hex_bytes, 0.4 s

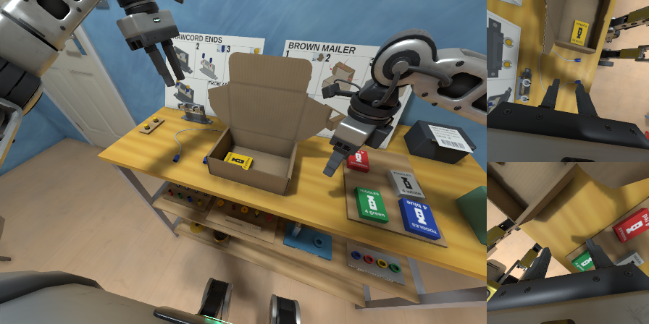R 217 278 260, 0 100 0, 73 0 68, 68. L -171 157 434, 23 97 -8, -33 0 -94, 32. Base. Head 12 47. Camera 395, 0 73 68, 100 0 0

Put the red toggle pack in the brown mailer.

755B288417F27F7D125B1800800800800800800B58800800800800800
